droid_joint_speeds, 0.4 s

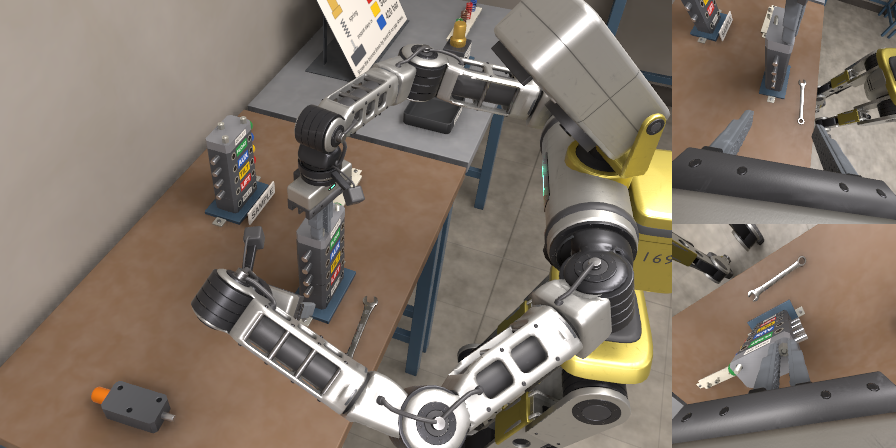R joints 101 -2 -86 65 -81 97 -85, 466 66 1068, 0 0 -100, 45 89 0, 12. L joints 72 47 -46 72 -69 106 -72, 489 244 1080, -14 -65 -75, -98 22 0, 79. Torso joints 424. Base. Camera 289 853 1856, 14 -71 -69, -98 -19 0

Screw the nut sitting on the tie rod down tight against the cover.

[0.07, 0.00, -0.12, 0.00, 0.12, -0.07, 2.17, 1.00, 0.00, 0.00, 0.00, 0.00, 0.00, 0.00, 0.00, 0.28, 0.000, 0.000, 0.000, 0.000]
